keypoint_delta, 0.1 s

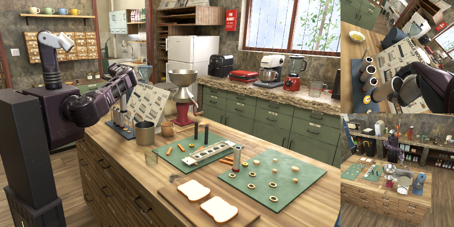R -302 387 1448, 1 100 -1, 28 1 96, 32, tips 12 16 104, 20 61 105, 5 61 105, -9 35 48, -18 34 44. Base. Camera 1537, 0 33 94, 100 1 0

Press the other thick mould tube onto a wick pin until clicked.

R502567499503500516495499488t504534486i498483495m500481493r500500500l500500500 B500500500
